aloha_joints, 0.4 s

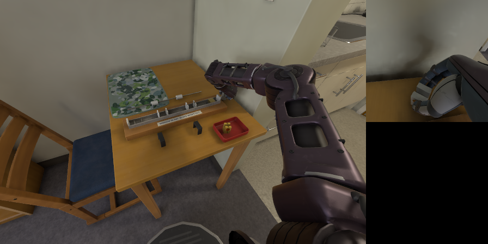R joints 99 36 -122 62 68 -79 157, 637 -377 788, 50 -10 -86, -39 -91 -12, 24, tips 13 18 105, 20 54 106, 5 54 106, -8 34 55, -18 33 50. Torso joints 488. Base. Head -15 47. Camera 129 -23 1209, 66 -17 -73, -26 -97 0
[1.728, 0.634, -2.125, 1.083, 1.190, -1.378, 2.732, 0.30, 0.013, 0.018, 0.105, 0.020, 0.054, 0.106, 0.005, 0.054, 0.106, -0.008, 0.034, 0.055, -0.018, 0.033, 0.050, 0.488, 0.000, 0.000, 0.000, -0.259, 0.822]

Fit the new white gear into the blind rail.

[1.873, 0.724, -2.145, 1.288, 1.168, -1.352, 2.621, 0.09, 0.015, 0.039, 0.099, 0.019, 0.045, 0.103, 0.005, 0.044, 0.102, -0.008, 0.034, 0.052, -0.017, 0.033, 0.047, 0.487, 0.000, 0.000, 0.000, -0.259, 0.822]
